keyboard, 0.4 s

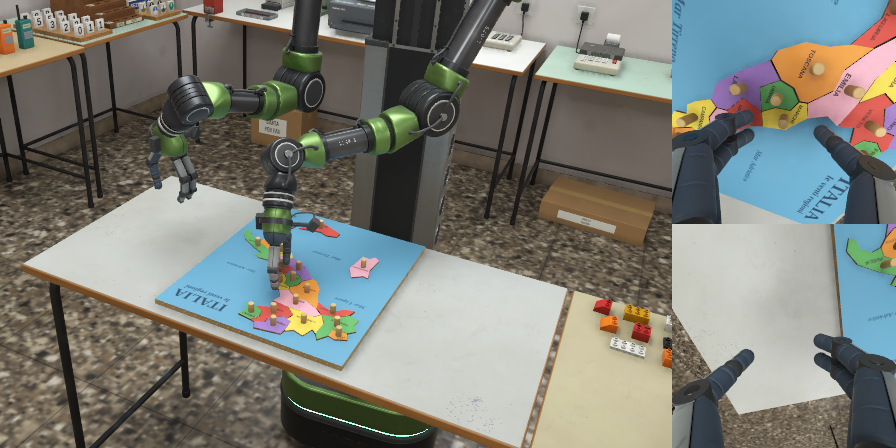R -321 695 1351, 0 100 0, 82 0 -57, 66, tips 0 -42 146, 12 40 147, -12 41 147. L -70 783 1182, 3 100 6, -8 6 -99, 66, tips 0 42 146, 12 -41 147, -12 -40 147. Base. Camera 828, 3 49 87, 100 -6 0

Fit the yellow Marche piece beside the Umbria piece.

L> d39 r37 s11
